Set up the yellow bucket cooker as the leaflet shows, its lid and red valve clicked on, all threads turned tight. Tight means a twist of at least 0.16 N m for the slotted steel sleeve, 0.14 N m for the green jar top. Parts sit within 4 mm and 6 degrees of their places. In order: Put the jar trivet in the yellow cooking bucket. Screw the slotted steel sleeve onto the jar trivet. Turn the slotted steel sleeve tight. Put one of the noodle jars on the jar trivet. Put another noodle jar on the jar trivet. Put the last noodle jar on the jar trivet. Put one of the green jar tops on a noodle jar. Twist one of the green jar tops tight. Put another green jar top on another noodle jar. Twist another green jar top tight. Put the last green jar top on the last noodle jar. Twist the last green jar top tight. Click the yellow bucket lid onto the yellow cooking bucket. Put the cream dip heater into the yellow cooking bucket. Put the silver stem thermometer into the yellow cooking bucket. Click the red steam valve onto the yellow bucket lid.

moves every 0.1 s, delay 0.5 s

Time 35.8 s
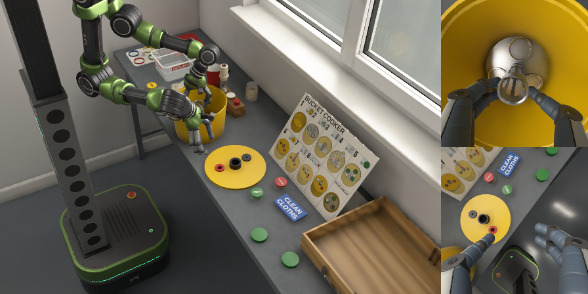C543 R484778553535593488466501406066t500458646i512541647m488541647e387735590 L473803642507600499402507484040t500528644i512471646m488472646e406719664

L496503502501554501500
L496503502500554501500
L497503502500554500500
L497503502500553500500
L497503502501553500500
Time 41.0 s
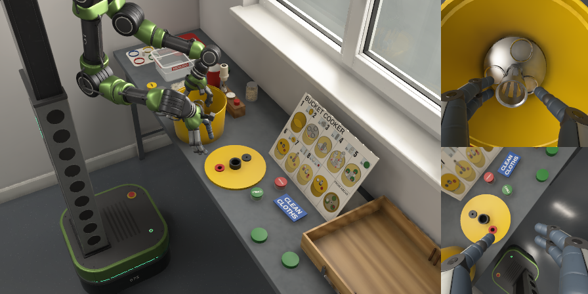C543 R484777553535593488466501406066t500458646i512541647m488541647e387735590 L472803641503600501406504467067t500542645i512459646m488458646e408717664

Lt500488500i500512500m500512500
Lt500488500i500512500m500512500
Lt500499500i500499500m500500501
Lt500495498i500503499m500504499
Lt500482494i500513496m500514496
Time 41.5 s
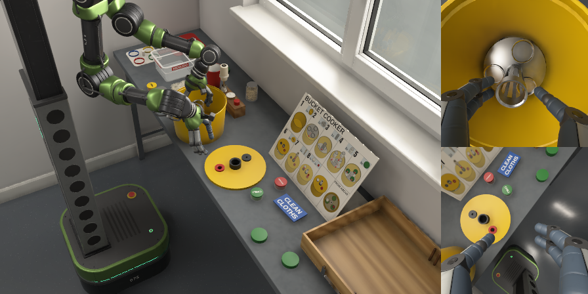C543 R484778553535593488466501406066t500458646i512541647m488541647e387735590 L473803641503600501407503464063t500540645i512460646m488460646e407718664

Lt500471488i500523493m500524492
Lt500472488i500523493m500525492
L499501500t500470487i500526492m500528491
L499502500500502500500t500470488
L499502500500511500500
L498502501500522500500
L499502501500536500500
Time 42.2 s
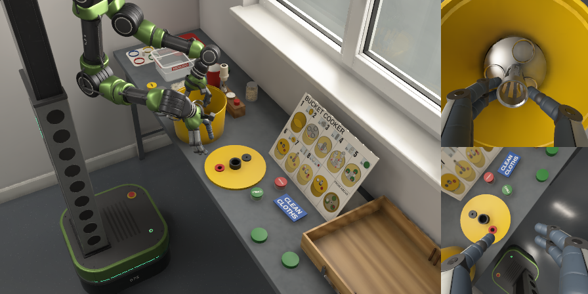C543 R484778553535593488466501406066t500458646i512541647m488541647e387735590 L472803641503600501407503464040t500527644i512471646m488470646e407718664

L499502501500546500500
L499503502500552500500
L498503502500554500500
L499502502500555500500
L499503501500555500500
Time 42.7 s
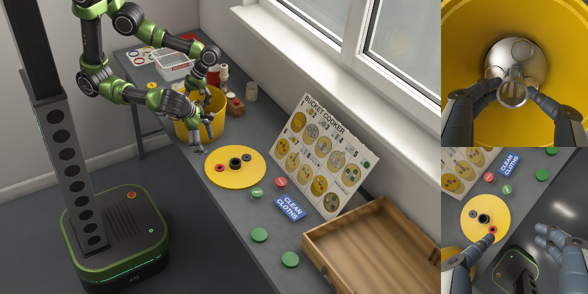C543 R484777553535593488466501406066t500458646i512541647m488541647e387735590 L472804641504600501403504474039t500527644i512472645m488470646e409716663

L499503501501555500500
L499503501501555500500
L499503501501555500500
L499503501500555500500
L499503500500555499500
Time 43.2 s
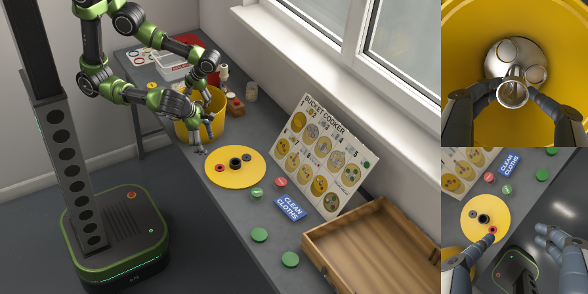C543 R484777553535593488466501406066t500458646i512541647m488541647e387735590 L472804642504600497411504546039t500527644i512472645m488470646e410715658

L499503500500555499500
L499503500500555499500
L499503500501555500500
L498503500500555500500
L498503499500555500500
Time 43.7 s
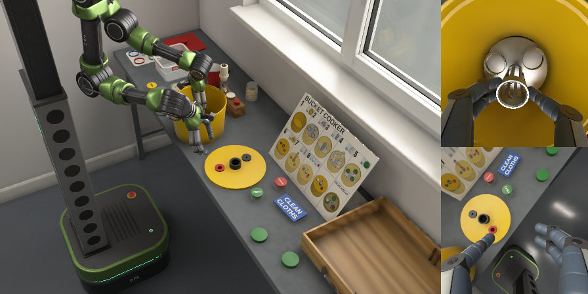C543 R484777553535593488466501406066t500458646i512541647m488541647e388735590 L473804642501600496473504596039t500527644i512472646m488470646e401721657

L498503500500555499500
L498503500500555499500
L497503500500555499500
L497503499500553499500
L497503500500547499500
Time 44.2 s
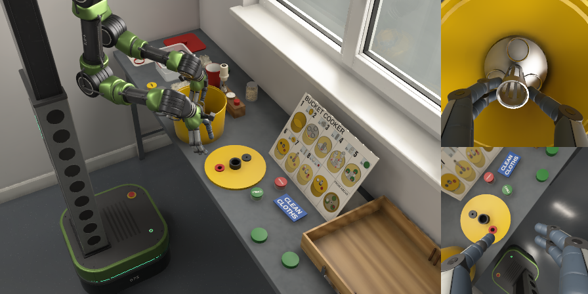C543 R484777553535593488466501406066t500458646i512541647m488541647e388735590 L474804642497600497552504586039t500527644i512472646m488470646e388728661

L498503500499539499500
L498503501499525500500
hold
L497503501500504500500
hold
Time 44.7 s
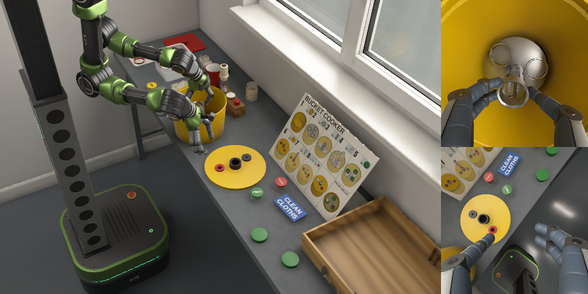C543 R484777553535593488466501406066t500458646i512541647m488541647e388735590 L474804641496600500598504521039t500527644i512472646m488470646e379733666

hold
L497501501t500477492i500519495m500521494
L497499501t500492498i500507499m500507499
Lt500501500i500499500m500499500
L497499501500498500500t500502500i500498500m500498500
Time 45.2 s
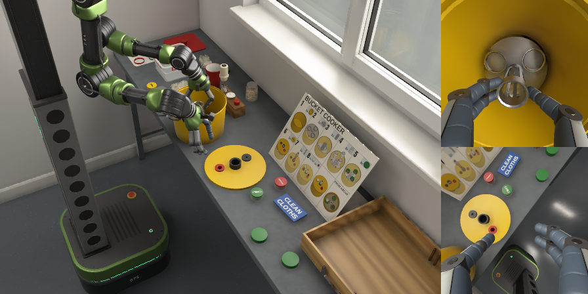C543 R484777553535593488466501406066t500458646i512541647m488541647e387735590 L474804641496600501599504486039t500527644i512472646m488470646e377733668

L498499501500487500500t500502500i500497500m500497500
L498499502500473500500t500503500i500496500m500496500
L498499501500456500500t500512501i500489500m500490500
L498499501500444500500t500513501
L499499501500437500500t500509501
L500499501501434499500i500496500
L500499501501434499500
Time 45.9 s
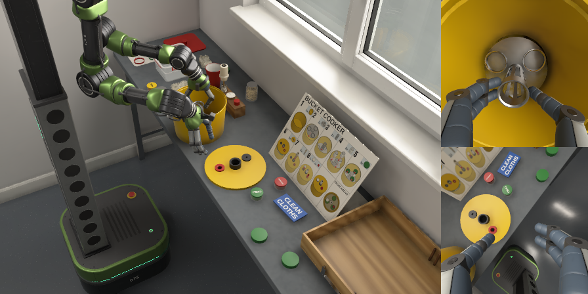C543 R484778553535593488466501406066t500458646i512541647m488541647e387736590 L474804641496600501599504490045t500530644i512470646m488468646e377734668

L499499501501434500500
L498499501501434500500
L498498501501434500500
L498498501501434500500
L498498501500434501500
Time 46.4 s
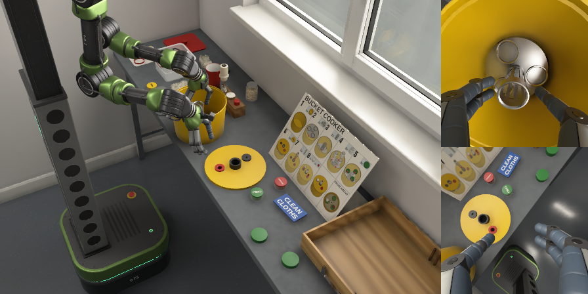C543 R484777553535593488466501406066t500458646i512541647m488541647e387735590 L473804642496600497576505564067t500543645i512459646m488459646e383731664

L497499500500434501500
L497499500500434501500
L498499500500434501500
L498498500500434501500
L498498500500434500500
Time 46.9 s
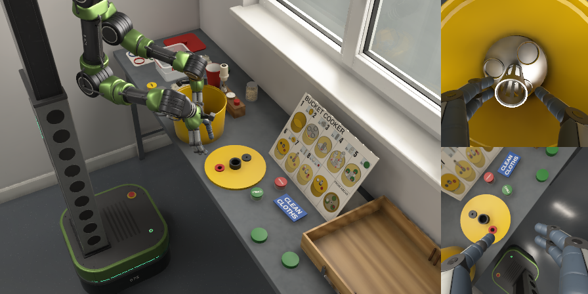C543 R484778553535593488466501406066t500458646i512541647m488541647e387735590 L473804642501600496487504599068t500543645i512459646m488458646e397723658

L498499500500436501500
L498499500500443501500
L498499500500454501500
L498499500500471500500
L499499500
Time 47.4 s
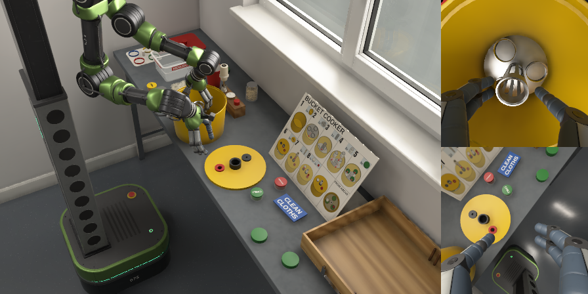C543 R484778553535593488466501406066t500458646i512541647m488541647e387735590 L473804642504600498410504543068t500543645i512459646m488458646e410715659

L499499500499495500500
hold
hold
Lt500496500i500504500m500504500
Lt500488500i500512500m500512500
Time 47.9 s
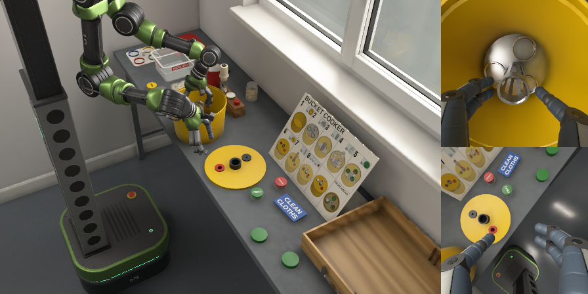C543 R484777553535593488466501406066t500458646i512541647m488541647e387735590 L472804641503600502406504467068t500543645i512459646m488458646e408717664

Lt500488500m500512500
Lt500488500i500512500m500512500
Lt500499500i500500501m500501500
Lt500491498i500507499m500506499
Lt500478493i500517496m500515496
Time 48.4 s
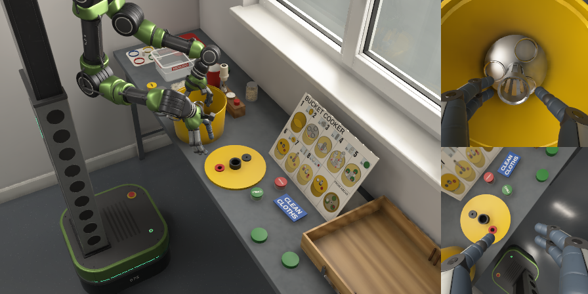C543 R484778553535593488466501406066t500458646i512541647m488541647e387735590 L473804641503600501407503462066t500542645i512459646m488459646e408717664

Lt500467486i500526491m500525492
L499500500i500526491
L498501500t500468487i500529491m500525492
L498503500500502500500t500469487
L498503501500511500500
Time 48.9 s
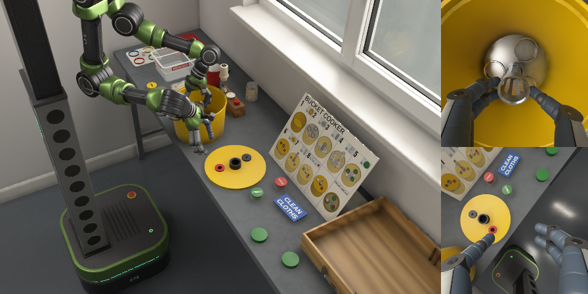C543 R484778553535593488466501406066t500458646i512541647m488541647e387735590 L472804641503600501407503462042t500530645i512470646m488471646e408718664

L498503501500522500500
L498503501500536500500
L498503501500545500500
L498503501500551500500
L498503501501553500500
L497503501501554501500
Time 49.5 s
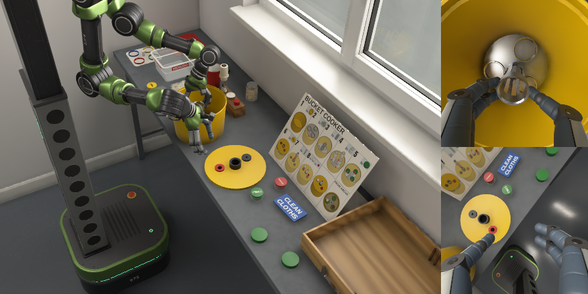C543 R484777553535593488466501406066t500458646i512541647m488541647e387735590 L472804641504600501406504466039t500527644i512470646m488473646e408717664

L497503501501554501500
L497503501501554501500
L496503501501554500500
L496503502501555500500
L496503502501555500500
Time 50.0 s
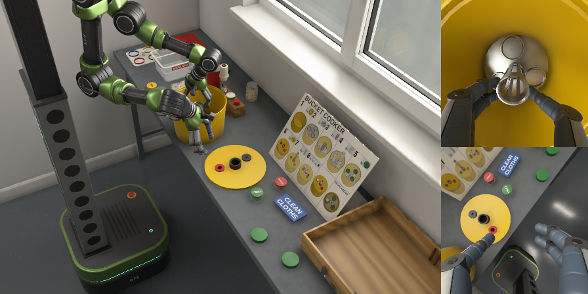C543 R484778553535593488466501406066t500458646i512541647m488541647e387735590 L473804642505600498404505529039t500527644i512470646m488473646e411714659

L496503502501554500500
L497504502501554500500
L497505502501554500500
L497506502501554500500t500470488i500530490
L497507503501554500500
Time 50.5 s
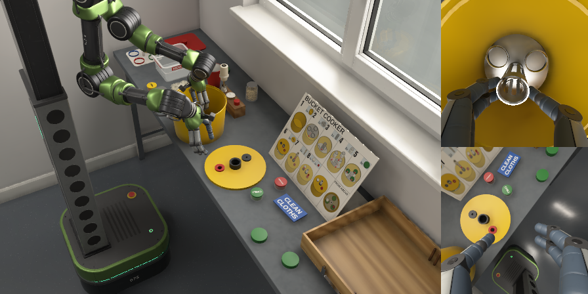C543 R484778553535593488466501406066t500458646i512541647m488541647e387735590 L474804642502600496455505589039t500527644i512470646m488473646e404719657

L497508503501554500500
L497508503501554500500
L497508504501554499500t500469487i500528491
L497508504501554499500
L497508504500553499500
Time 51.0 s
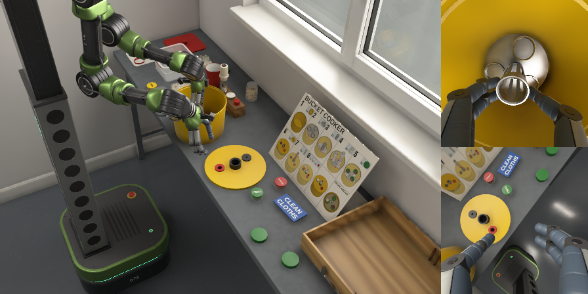C543 R484778553535593488466501406066t500458646i512541647m488541647e387735590 L474804641499600495533505594039t500527644i512470646m488473646e391727659

L498507503500547499500
L498507504500538499500
L498507503500525499500
hold
L498506502
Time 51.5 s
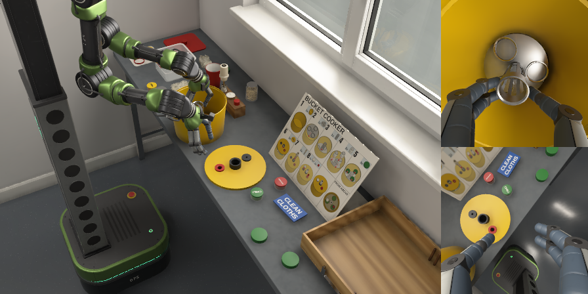C543 R484777553535593488466501406066t500458646i512541647m488541647e387735590 L474805641496600498591505541038t500526644i512470646m488473646e381732665

hold
hold
L498504502m500521493
L498502502
L498502502500499500500
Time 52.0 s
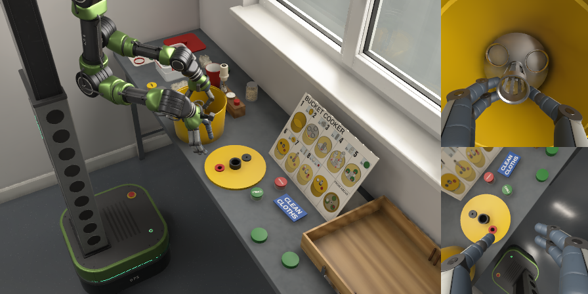C543 R484777553535593488466501406066t500458646i512541647m488541647e388735590 L474805641496600500600504493037t500526644i512470646m488475645e378733668

L498502501500497499500
L498502501500494499500
L498502500500493499500
L498502500500493500500
L498502500500494500500
hold
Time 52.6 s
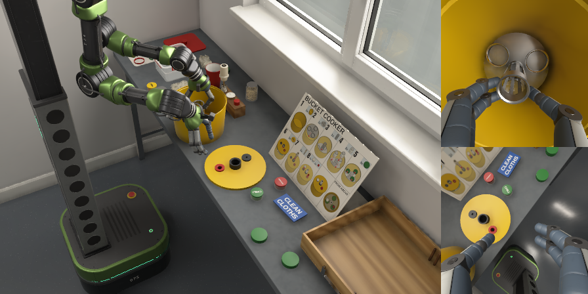C543 R484778553535593488466501406066t500458646i512541647m488541647e388736590 L474805641495600500600505494037t500526644i512470646m488475645e378733668

L498502500500497499500
hold
hold
hold
L498502500500498500500
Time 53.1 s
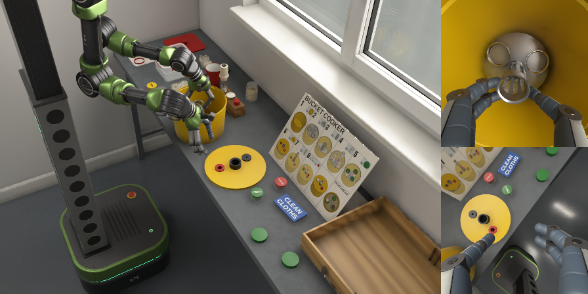C543 R484777553535593488466501406066t500458646i512541647m488541647e388735590 L474805641495600500600505502037t500526644i512470646m488475645e378733667

L498502499500497500500
hold
L499502499
hold
hold
hold
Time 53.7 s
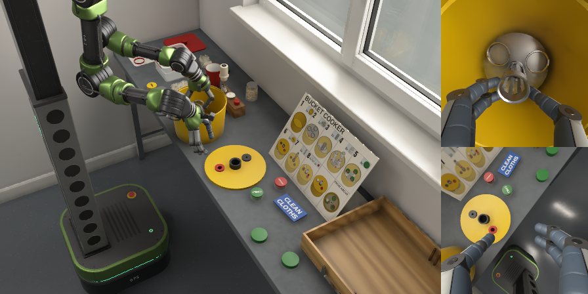C543 R484777553535593488466501406066t500458646i512541647m488541647e388735590 L474805641496600500600504504037t500526644i512470646m488475645e378733667

Lt500484495i500515497m500511498
Lt500500499i500501500m500501500
Lt500501500i500499500m500499500
Lt500503500i500498500m500498500
Lt500503500i500497500m500497500
Lt500509501i500493500m500490500
Lt500516501i500485500m500482500
Lt500514501i500490500m500485501
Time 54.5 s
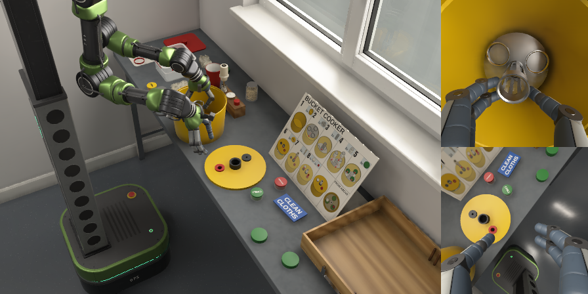C543 R484777553535593488466501406066t500458646i512541647m488541647e388735590 L474805641496600500600504506039t500527644i512468646m488474646e378733667

Lt500509501
hold
hold
Lt500501500m500499500
L498493500
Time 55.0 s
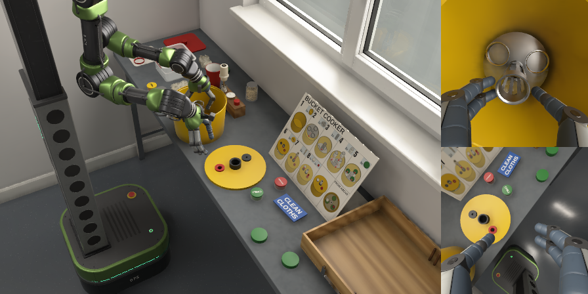C543 R484777553535593488466501406066t500458646i512541647m488541647e388736590 L474805641496600500600504506064t500540645i512457647m488461646e378733667

L498482500
L495472503500499497500
L491468507499498494500
L481468516499496490500
L470469526499495488500
L460473535500494488500
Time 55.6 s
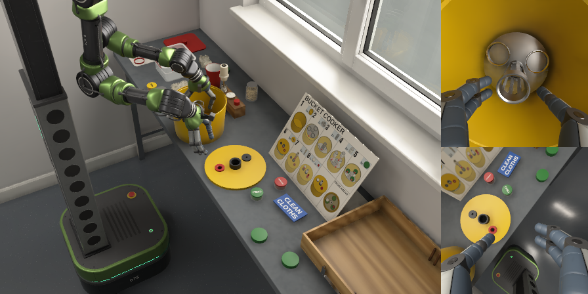C543 R484778553535593488466501406066t500458646i512541647m488541647e387735590 L474804641496600500600504506074t500546645i512455646m488455647e378733667

L454480541501494490500
L453491543502494493500
L453502543503493496500
L455513542504493499500
L456522541506493502500
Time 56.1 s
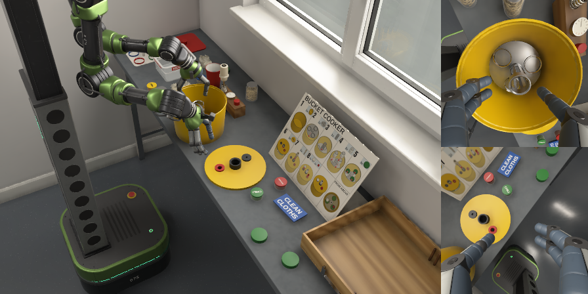C543 R484778553535593488466501406066t500458646i512541647m488541647e387735590 L468791647508600499599492511074t500546645i512455646m488455646e366736671

L458528539507494505500
L459531539509494509500
L463533536509493511500
L468534533510493513500
L475533526509494512500
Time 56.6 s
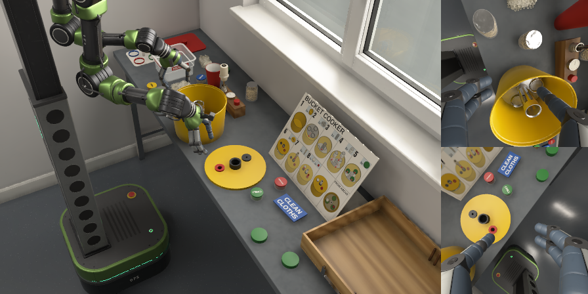C543 R484777553535593488466501406066t500458646i512541647m488541647e388735590 L448790665516599503597484520074t500546645i512455646m488455646e340737679

L484528517508496510500
L492519509505498507500
L497510504
hold
hold
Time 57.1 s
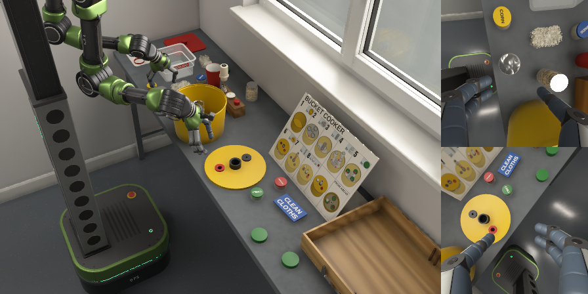C543 R484777553535593488466501406066t500458646i512541647m488541647e388735590 L432804682501599517596495528074t500546645i512455646m488455646e331735679

hold
hold
hold
L500500499
hold
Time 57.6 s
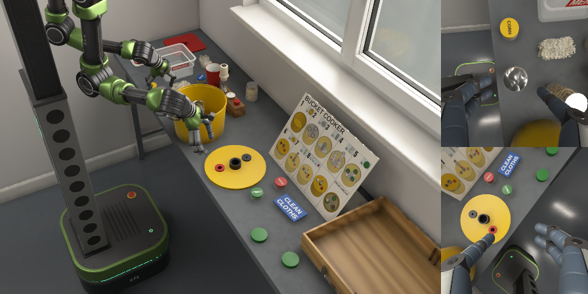C543 R484777553535593488466501406066t500458646i512541647m488541647e388735590 L429811686492597523595500530074t500546645i512455646m488455646e334736679

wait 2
L499509502
L499518505
L498526507
L498528507
L498525505
L498519504
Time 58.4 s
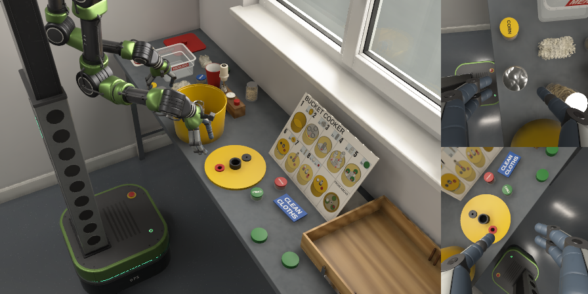C543 R484777553535593488466501406066t500458646i512541647m488541647e388735590 L430811685492597523595500530074t500546645i512455646m488455646e334736679

hold
L498505501
L499501500
hold
hold
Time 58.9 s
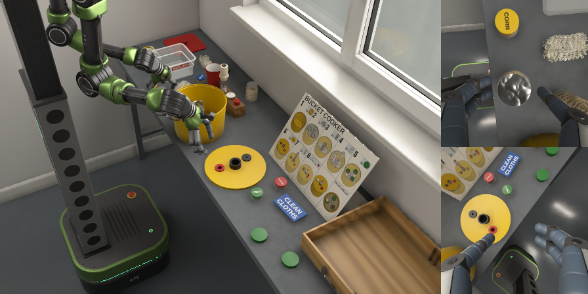C543 R484777553535593488466501406066t500458646i512541647m488541647e388735590 L429822688492597523595501530074t500546645i512455646m488455646e336736678

Lt500491500i500509500m500509500
Lt500488500i500512500m500512500
Lt500488500i500512500m500512500
Lt500499500i500501500m500501500
Lt500495500i500504500m500504500
Lt500490498i500507499m500507499
Lt500485497i500511498m500511498
